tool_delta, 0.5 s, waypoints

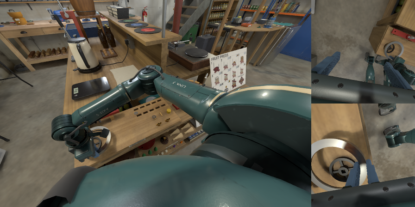R -264 479 160, 0 100 0, 48 0 -88, 17. L -533 144 98, 0 100 0, 82 0 58, 110. Base. Head -35 46. Camera 552, 0 72 69, 100 0 0

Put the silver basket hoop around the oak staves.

R660491425500500499483 L500500500 B500500500
